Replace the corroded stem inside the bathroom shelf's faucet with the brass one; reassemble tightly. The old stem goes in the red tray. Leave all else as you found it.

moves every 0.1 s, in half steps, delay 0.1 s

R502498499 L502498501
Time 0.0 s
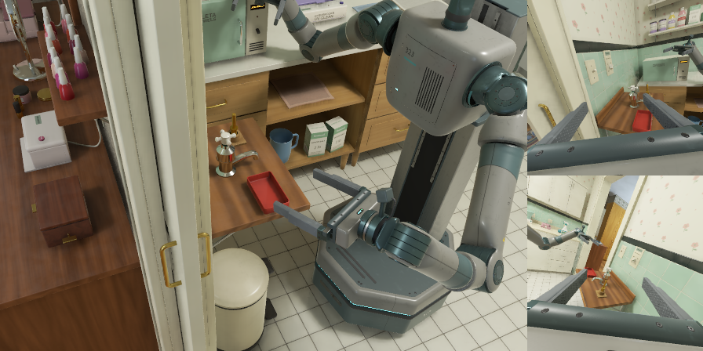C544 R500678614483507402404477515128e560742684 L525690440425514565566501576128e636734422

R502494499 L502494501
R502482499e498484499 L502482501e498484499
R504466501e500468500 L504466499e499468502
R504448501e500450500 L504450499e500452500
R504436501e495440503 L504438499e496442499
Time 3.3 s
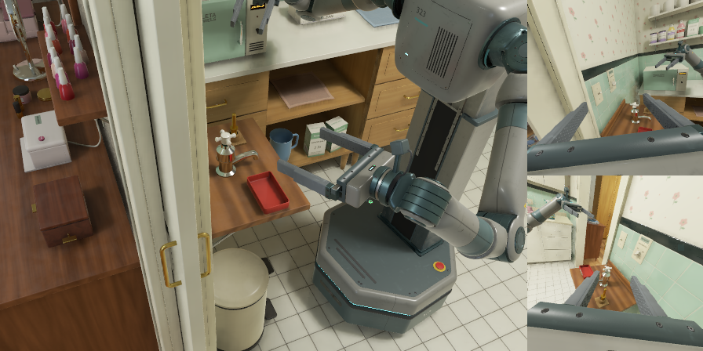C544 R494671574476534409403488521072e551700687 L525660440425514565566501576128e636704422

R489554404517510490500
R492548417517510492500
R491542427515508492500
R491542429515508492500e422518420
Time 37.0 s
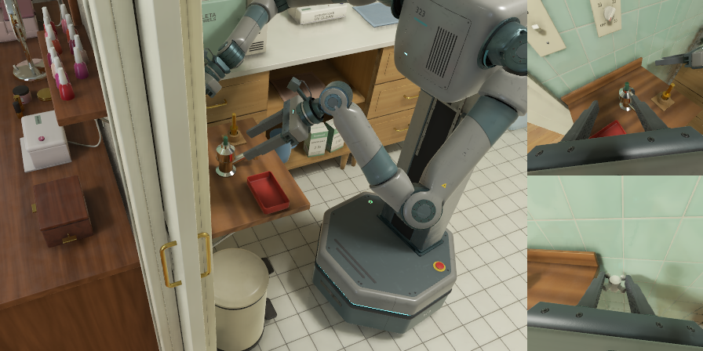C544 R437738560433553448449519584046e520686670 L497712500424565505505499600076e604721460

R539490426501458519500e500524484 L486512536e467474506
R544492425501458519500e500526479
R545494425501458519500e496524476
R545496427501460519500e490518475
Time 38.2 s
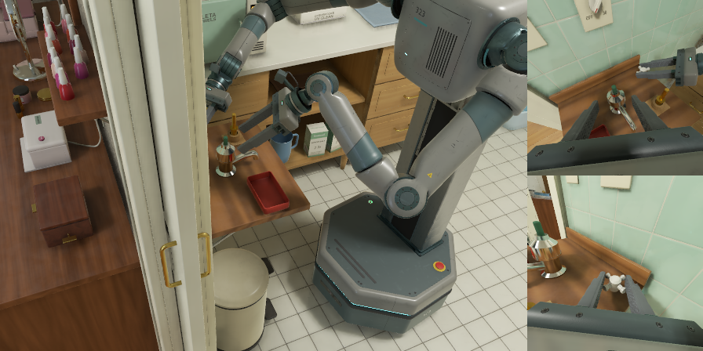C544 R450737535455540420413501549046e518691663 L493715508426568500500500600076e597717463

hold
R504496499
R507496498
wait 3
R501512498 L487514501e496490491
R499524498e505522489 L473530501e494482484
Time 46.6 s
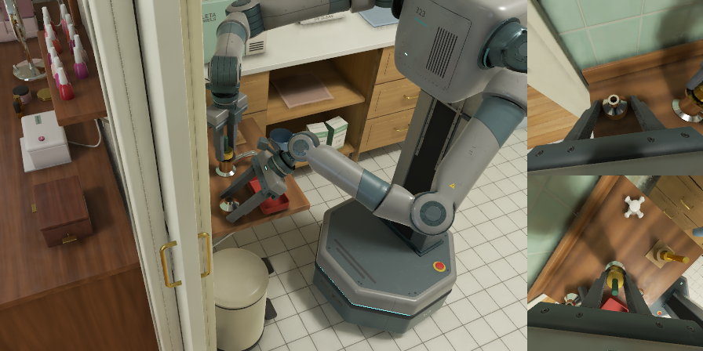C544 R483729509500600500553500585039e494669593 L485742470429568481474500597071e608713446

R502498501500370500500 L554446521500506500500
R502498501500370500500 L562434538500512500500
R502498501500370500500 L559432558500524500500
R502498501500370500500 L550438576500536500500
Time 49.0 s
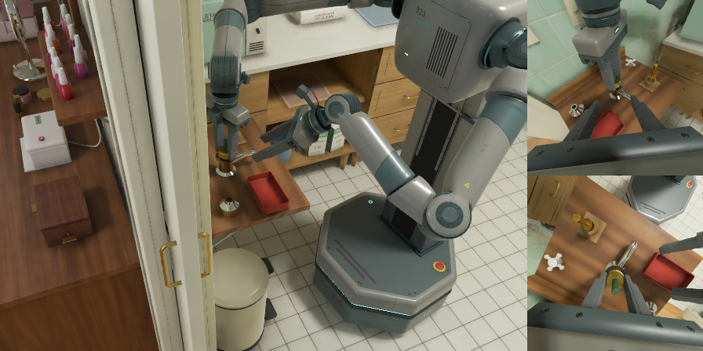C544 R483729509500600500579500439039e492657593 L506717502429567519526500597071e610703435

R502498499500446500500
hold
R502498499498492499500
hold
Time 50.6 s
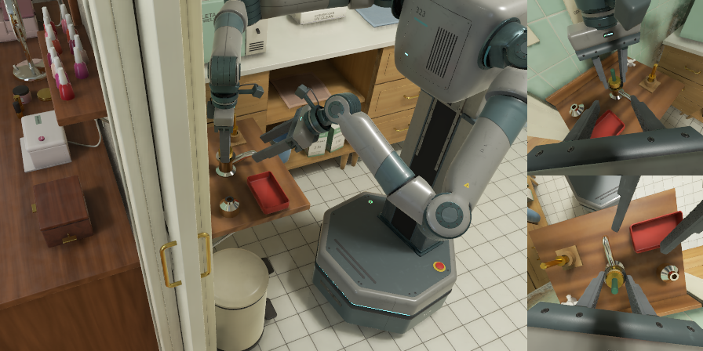C544 R483729508500600500490500401049e492659593 L506717502429567519526500597071e610703435

R502498501500640500500
R502498501500640500500
R502496501500642500500
R502496501500642500500
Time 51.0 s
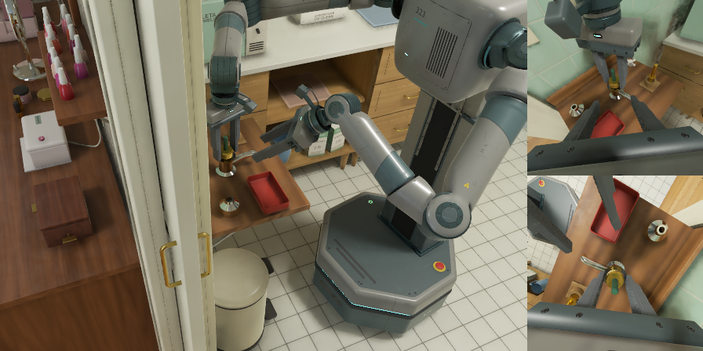C544 R483729509500600500420500440049e492661593 L506717502429567519526500597071e610703435

R504498501500642500500
R504498501500640500500
R502498501502640501500
R502498501502640501500
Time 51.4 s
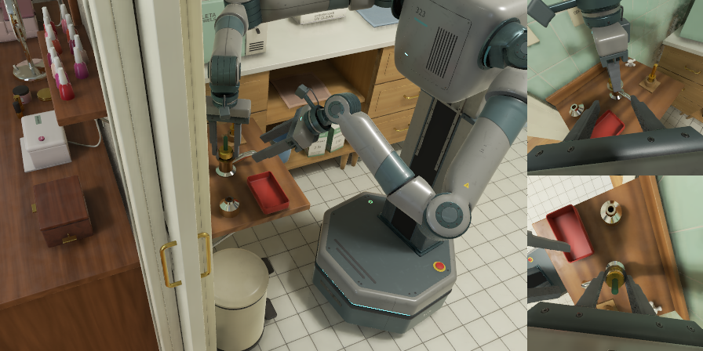C544 R483729509500600500402500520049e493663593 L506717502429567519526500597071e610703435

R502498501500642500500
R502498501500642500500
R502498501500642500500
R502496501502640501500
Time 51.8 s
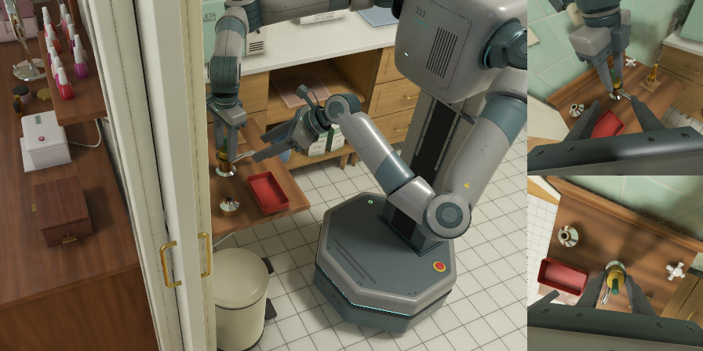C544 R483729509501600500448500586049e493665593 L506717502429567519526500597071e610703435

R502498501502640501500
R504498501500640500500
R504498501499642502500
R502498501499642502500
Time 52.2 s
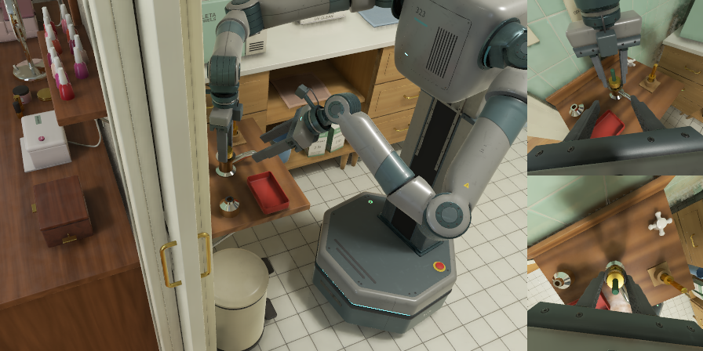C544 R483729508501600500528500596049e494668593 L506717502429567519526500597071e610703435

R502498501502638501500
R502498501500618500500e503510488
R502498501500592500500
R502496501500554500500
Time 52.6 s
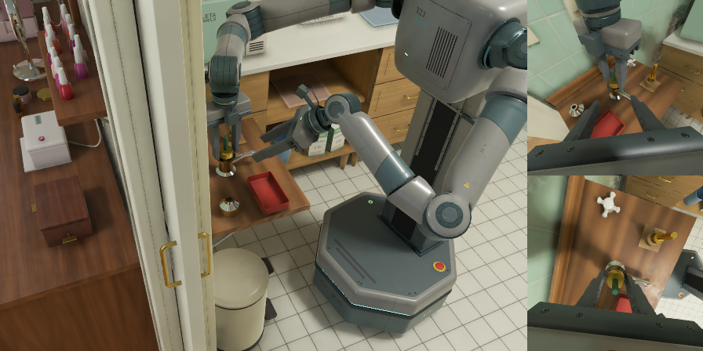C544 R483729509500600500589500546049e495671592 L506717502429567519526500597071e610703435

R502498501500526500500
hold
hold
hold
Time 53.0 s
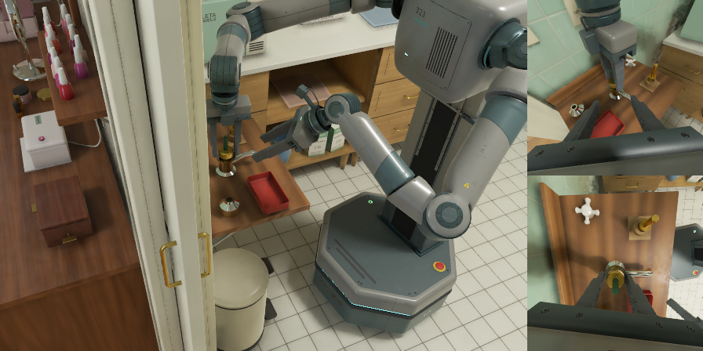C544 R483728509500600500597500523049e495672592 L506717502429567519526500597071e610703435

R504498501500480500460
R504496501500456500460
R502496501500418500490
R502496501500390500490
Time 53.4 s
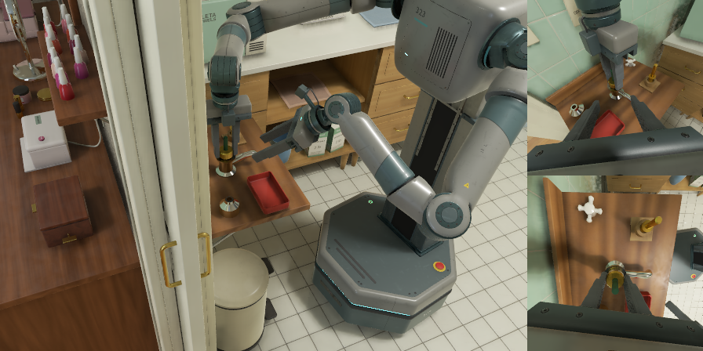C544 R483729508500600500595500532039e495671592 L506717502429567519526500597071e610703435

R502496501500370500490
R502496501500362500500
R502496501500360500500
R502496501500358500500
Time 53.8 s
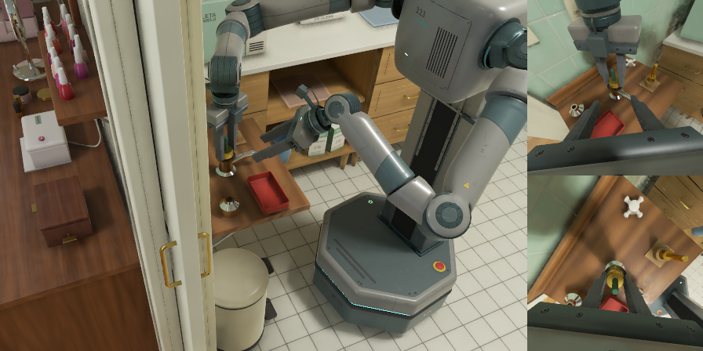C544 R483729509500600500552500585039e494669593 L506717502429567519526500597071e610703435

R502496501500358500500
R502496501500358500500
R502496501500360500500
R502496501500360500500
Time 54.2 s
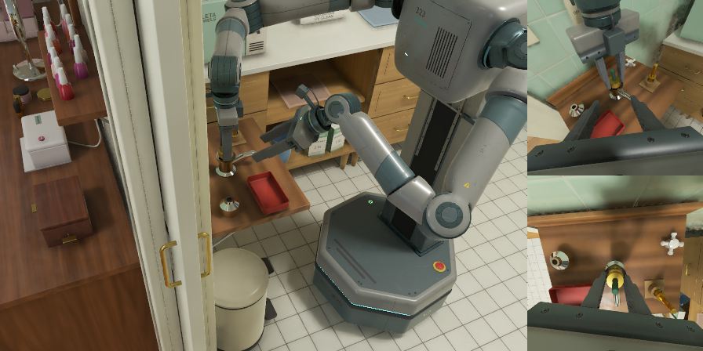C544 R483728509500600500471500596039e493666593 L506717502429567519526500597071e610703435

R502496501498360499500
R502496501498358499500
R502496501498358499500
R502496501500358500500
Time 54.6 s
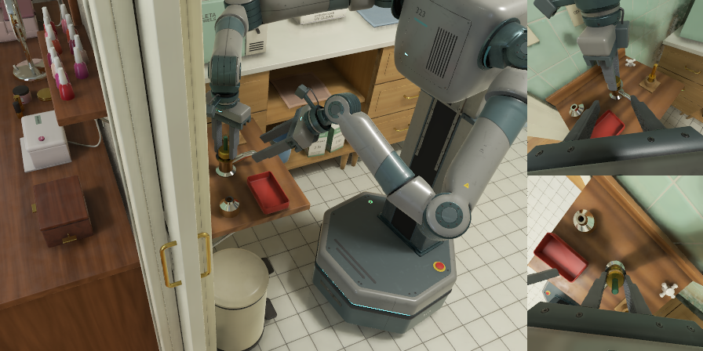C544 R483728509500600500410500544039e493663593 L506717502429567519526500597071e610703435

R502496501500360500500
R502496499500360500500
R502496499500360500500
R502496501500358500500
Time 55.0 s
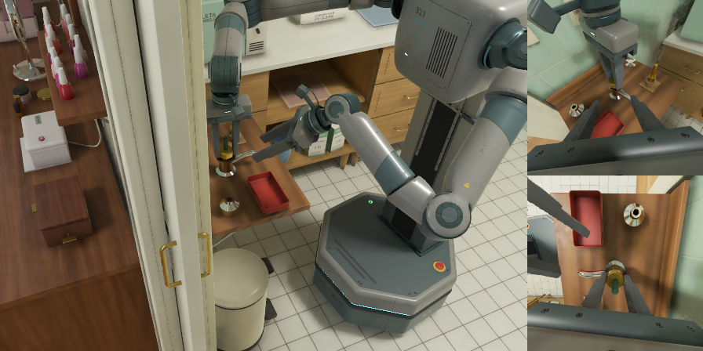C544 R483728509500600500407500463039e492661593 L506717502429567519526500597071e610703435

R502496501500358500500
R502496501500358500500
R504496501501360498500
R504496501501360498500
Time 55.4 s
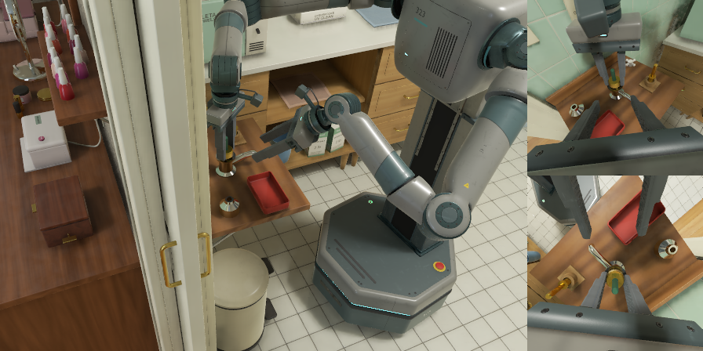C544 R483728509500600500465500406039e492659593 L506717502429567519526500597071e610703435

R504496501500360500500
R504496501500358500500
R504496501500358500500
R504496501500362500500
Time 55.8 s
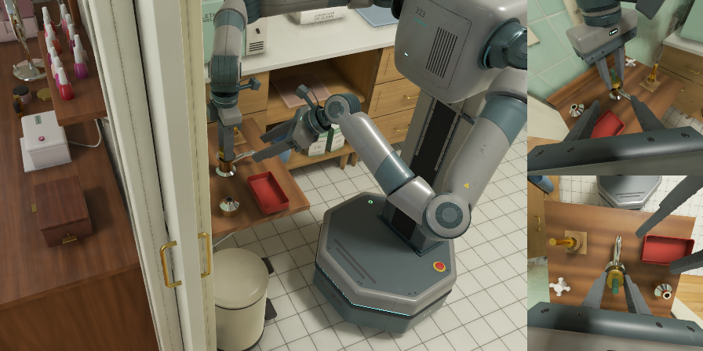C544 R483728509500600500546500411039e492658594 L505717502429567519526500597071e610703435

R502496501500382500500
R502496501500408500500
R502496501500444500500
hold
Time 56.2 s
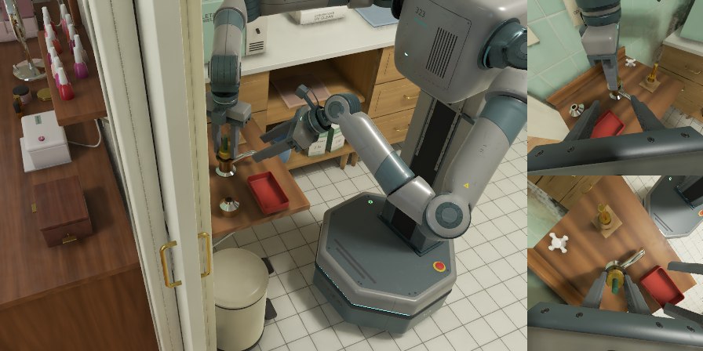C544 R483728509500600500593500463039e492657594 L506717502429567519526500597071e610703435

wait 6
R502494501
hold
hold
R502494501500520500510
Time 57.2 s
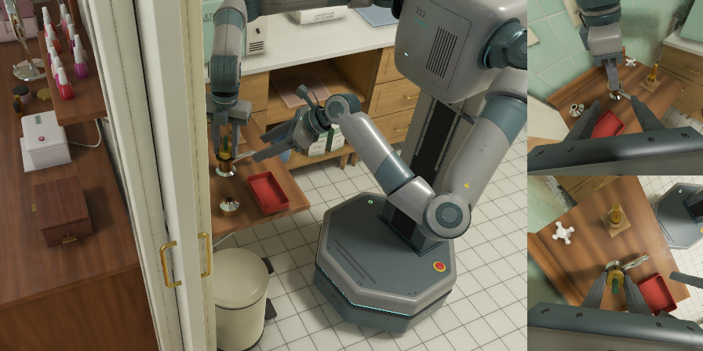C544 R483728509500600500597500474039e492656593 L506717502429567519526500597071e610703435

R502494501500544500500
R504498501500580500500
R504500501500610500500
R502500501500630500500 L502498501
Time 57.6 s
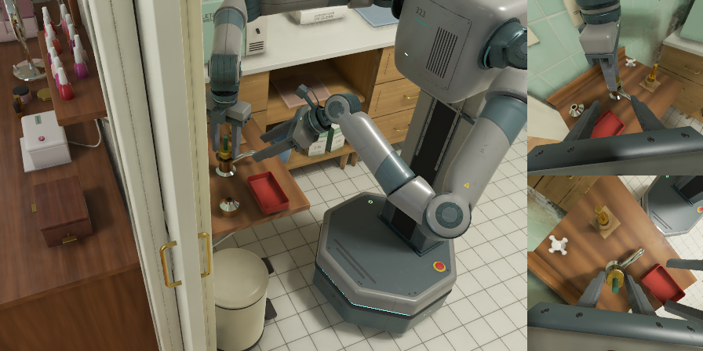C544 R483728509500600500585500447049e492657594 L506717502429567519526500597071e610703435

R502498501500638500500
R502498501500640500500e502506494
R504498501500642500500
R504498501500642500500
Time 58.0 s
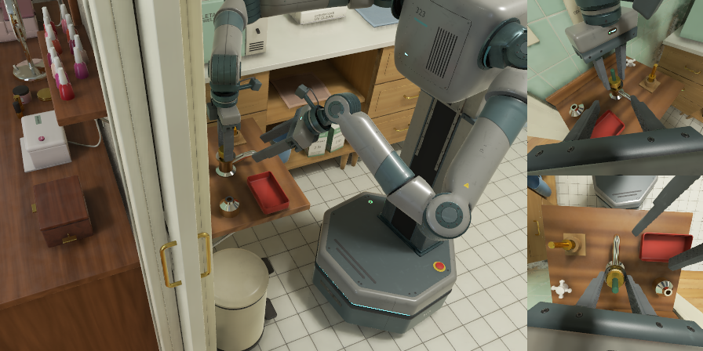C544 R483728509500600500521500402049e492658594 L506717502429567519526500597071e610703435

R504498501500642500500
R502498501500640500500
R502498501500640500500
R502498501500640500500
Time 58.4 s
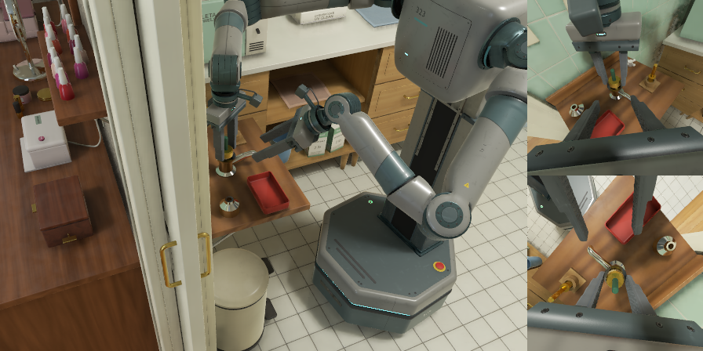C544 R483728509500600500441500419049e492659593 L506717502429567519526500597071e610703435

R502498501500642500500
R502498501500642500500
R502498501500642500500
R502498501500640500500
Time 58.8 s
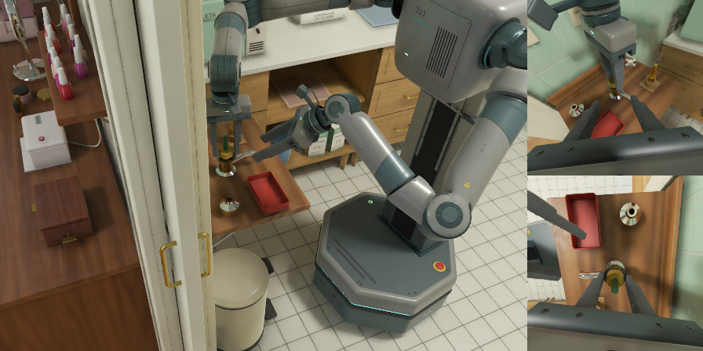C544 R483728509500600500401500489049e492661593 L506717502429567519526500597071e610703435

R502498501500640500500
R502498501500640500500e502508494
R502498501500640500500
R504498501500640500500
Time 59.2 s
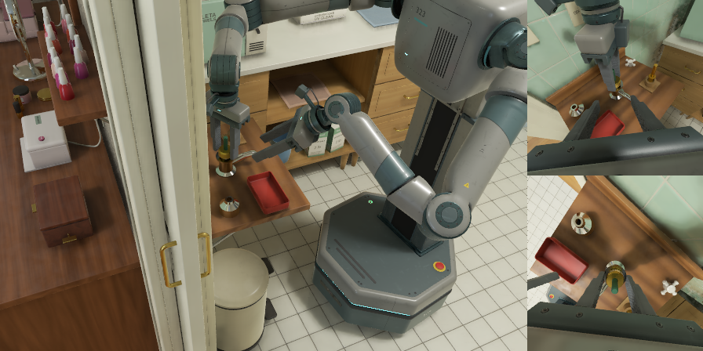C544 R483728509501600500425501566049e493664593 L506717502429567519526500597071e610703435

R504498501502642501500
R504498501502642501500
R502498501502642501500
R502498501499640502500
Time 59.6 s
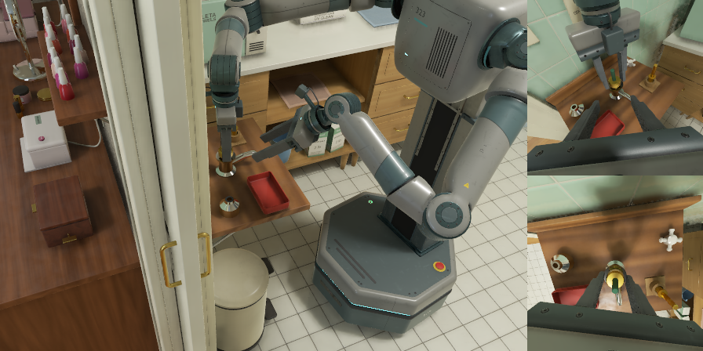C544 R483728509501600500498500600049e493666593 L506717502429567519526500597071e610703435

R502498501499640502500
R504498501500640500500
R502498501500638500500
R502498501500618500500
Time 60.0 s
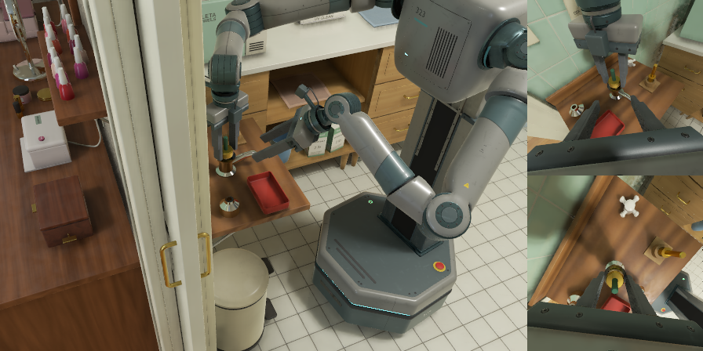C544 R483728509500600500572500569049e494669593 L506717502429567519526500597071e610703435

R502498499500592500500
R502498501500556500500
hold
hold
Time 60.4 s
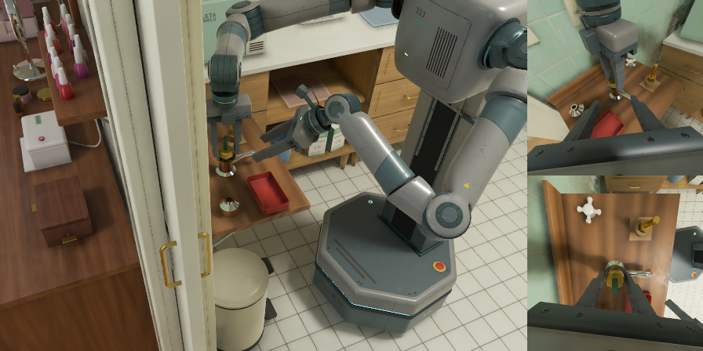C544 R483728509500600500597500524049e494671593 L506717502429567519526500597071e610703435

hold
hold
R502498501502480501460
R502498501502456501460
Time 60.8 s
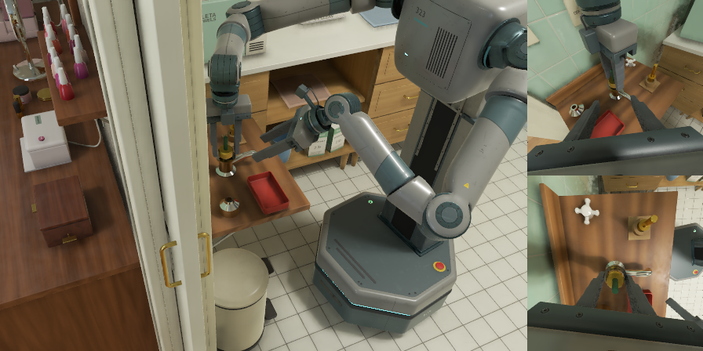C544 R483728509500600500597500523044e494671593 L506717502429567519526500597071e610703435

R502498501502418501490
R502496499500390500490
R502496501500370500490
R502496501500362500500
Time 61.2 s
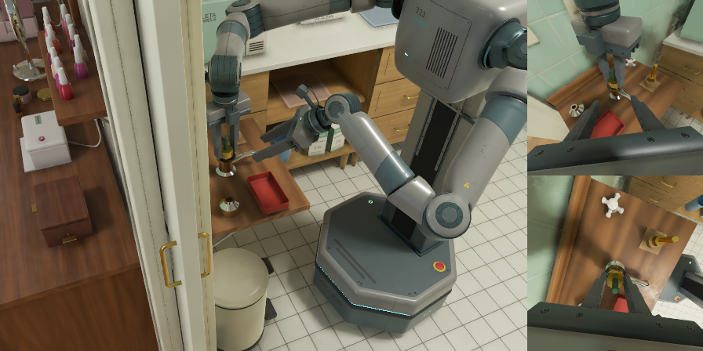C544 R483728509500600501575500566039e494669592 L506717502429567519526500597071e610703435

R502496501500358500500
R502496501500358500500
R502496501501358498500
R502496501501360498500
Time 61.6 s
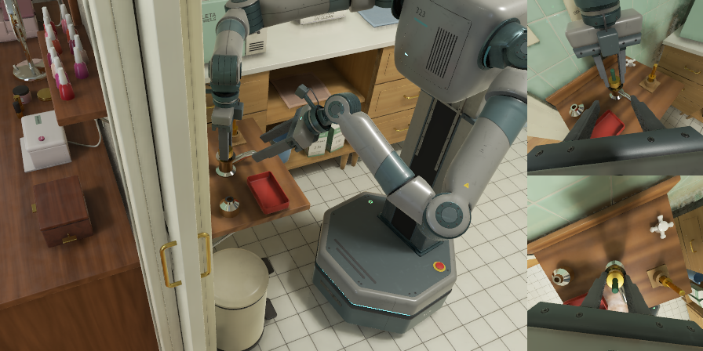C544 R483728509500600500502500600039e493666593 L506717502429567519526500597071e610703435

R502496501501360498500
R502496501500360500500
R502496501500358500500
R502496501500358500500
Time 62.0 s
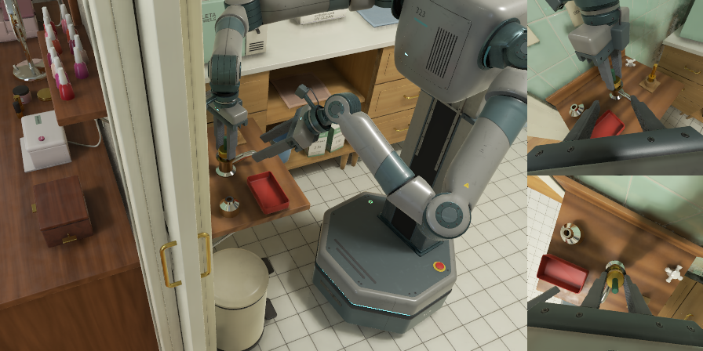C544 R483728509500600500428500569039e493664593 L506717502429567519526500597071e610703435

R502496501500358500500
R502496501500358500500
R502496501500358500500
R502496499501360498500
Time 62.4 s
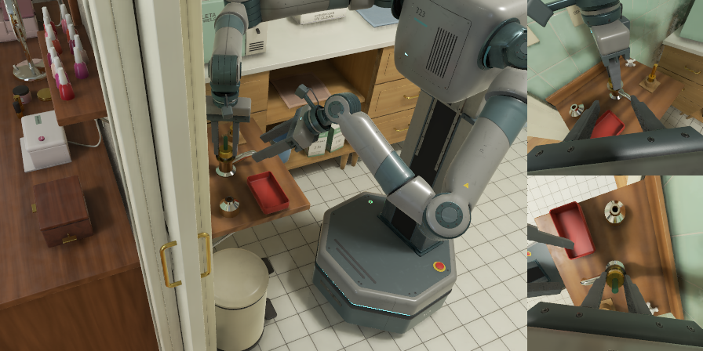C544 R483728509500600500400500493039e492662593 L506717502429567519526500597071e610703435

R502496499501360498500
R502496499501360498500
R502496501501358498500
R502496501501358498500
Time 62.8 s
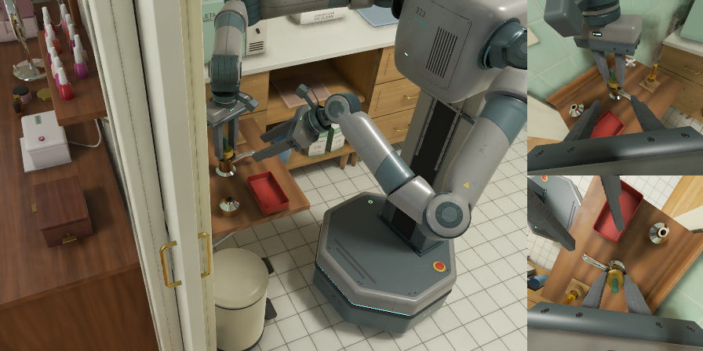C544 R483728509500600500438500422039e492660593 L506717502429567519526500597071e610703435

R502496501501358498500
R502496501501360498500
R502496501500360500500
R502496501500360500500
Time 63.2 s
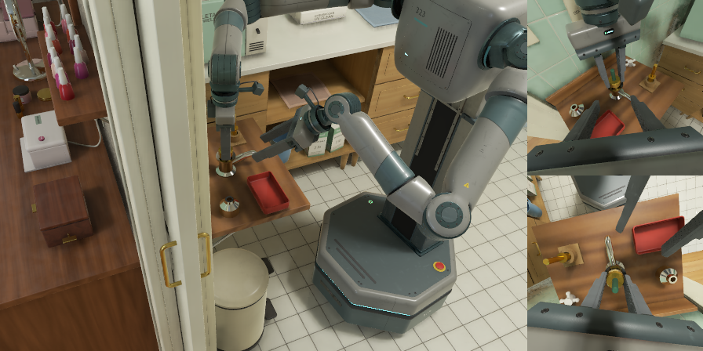C544 R483728509500600500516500401039e492658593 L506717502429567519526500597071e610703435

R502496501500358500500
R502496501500362500500
R502496501500382500500
R502496501500408500500
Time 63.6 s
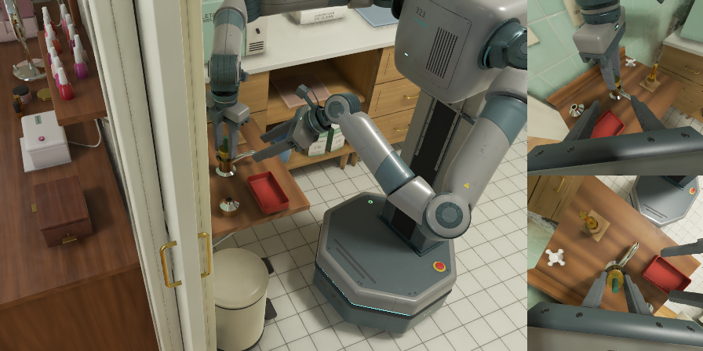C544 R483728509500600500583500445039e492657593 L506717502429567519526500597071e610703435

R502496501500444500500
hold
hold
hold
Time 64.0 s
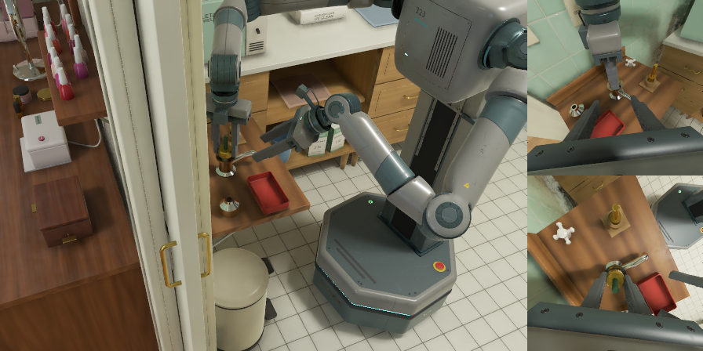C544 R483728509500600500597500474039e492656593 L506717502429567519526500597071e610703435

hold
R502498501500518500510
R502498501500542500500
R502498501502574501500
R504498501502598501500
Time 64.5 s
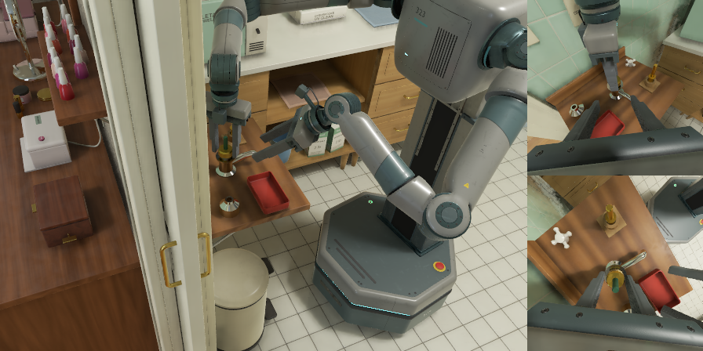C544 R483727509500600500592500461049e492656593 L506717502429567519526500597071e610703435

R504498501500614500500e501504496
R504498501499622502500
R502500501499622502500
R502500501500622500500
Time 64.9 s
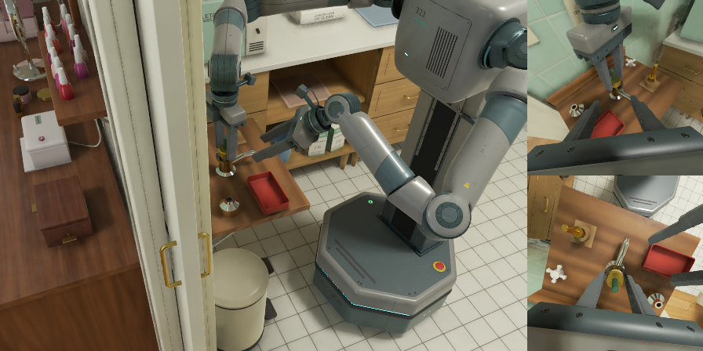C544 R483727509500600500549500413049e492657593 L506717502429567519526500597071e610703435

R502500501500622500500
R502498501500624500500
R502496501500622500500
R504498501500622500500
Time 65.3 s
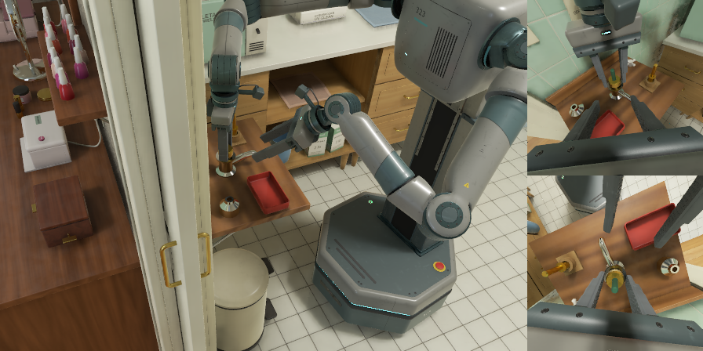C544 R483728509500600500479500402049e492658593 L506717502429567519526500597071e610703435

R504498501500622500500
R502500501500620500500
R502498501499606502500
R502498501499586502500
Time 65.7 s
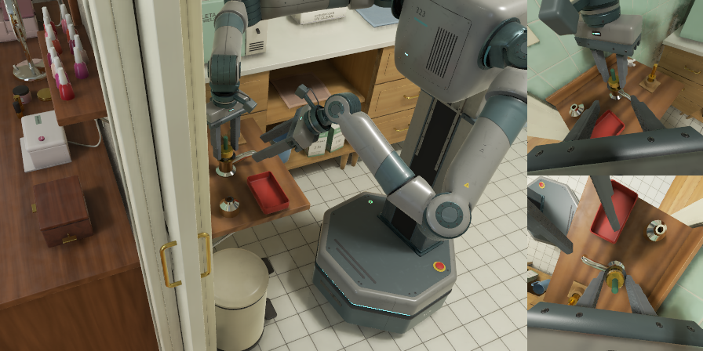C544 R483728508501600500420501440049e492660593 L506717502429567519526500597071e610703435

R502498501500554500500
R502498501500526500500
hold
hold
